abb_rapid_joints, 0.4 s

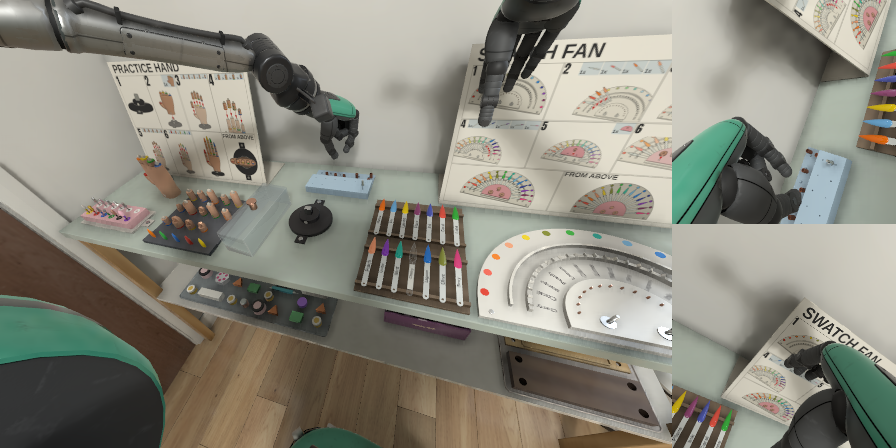R joints 111 17 -69 83 -120 97 -121, 602 4 257, 0 0 -100, 100 0 0, 96, tips 15 -12 123, 21 106 124, 4 106 125, -13 107 122, -28 104 102. L joints -22 132 28 103 105 -29 8, 611 245 139, 16 12 -98, -85 52 -8, 5, tips 15 -32 124, 16 -61 125, 6 -43 74, -10 -40 65, -22 -39 59. Torso joints 162. Camera 181 37 404, 61 35 -71, 40 -91 -10
T_ROB_R: MoveAbsJ [110.7,16.8,-69.0,83.1,-119.8,96.9,-120.9], vmax, fine, tool0;
T_ROB_R: g_MoveTo 96.0;
T_ROB_R: Set_thumb [15.0,-12.0,123.1];
T_ROB_R: Set_index [21.1,105.6,124.2];
T_ROB_R: Set_middle [4.0,106.3,125.3];
T_ROB_R: Set_ring [-12.5,106.7,121.6];
T_ROB_R: Set_little [-28.1,104.4,102.2];
T_ROB_L: MoveAbsJ [-21.8,132.5,27.8,103.4,104.5,-28.6,7.8], vmax, fine, tool0;
T_ROB_L: g_MoveTo 5.5;
T_ROB_L: Set_thumb [15.1,-31.9,124.2];
T_ROB_L: Set_index [15.8,-61.3,125.2];
T_ROB_L: Set_middle [6.1,-43.5,74.3];
T_ROB_L: Set_ring [-9.6,-40.2,65.5];
T_ROB_L: Set_little [-21.7,-39.3,59.0];
Set_torso [162.5];

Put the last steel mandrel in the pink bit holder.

T_ROB_R: MoveAbsJ [110.8,16.8,-68.9,83.2,-119.7,97.0,-120.8], vmax, fine, tool0;
T_ROB_L: MoveAbsJ [-38.4,136.4,36.6,95.3,105.3,-23.1,0.5], vmax, fine, tool0;
T_ROB_L: Set_thumb [15.3,-31.2,124.2];
T_ROB_L: Set_index [15.3,-62.0,125.8];
T_ROB_L: Set_middle [6.0,-43.2,73.4];
T_ROB_L: Set_ring [-9.6,-40.2,64.9];
T_ROB_L: Set_little [-21.5,-39.4,58.7];
Set_torso [161.6];
